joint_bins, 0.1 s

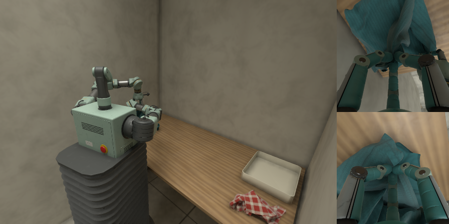R joints 80 -17 -86 63 -139 112 122, 461 188 885, 1 0 -100, -20 98 0, 1, tips 0 -10 143, 6 3 142, -7 4 142. L joints 108 33 -98 86 -123 110 -88, 592 212 1060, 19 10 -98, -24 -96 -14, 2, tips 0 11 144, 8 -4 142, -7 -3 142. Torso joints 354. Base. Camera -515 -616 1531, 84 40 -36, 44 -90 2

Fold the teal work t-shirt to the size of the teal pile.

130 129 129 130 129 130 128 26 128 128 128 128 128 128 128 128 128 128 128 128 128 128 128 128 27 128 128 128 128 128 128 128 128 128 128 128 128 128
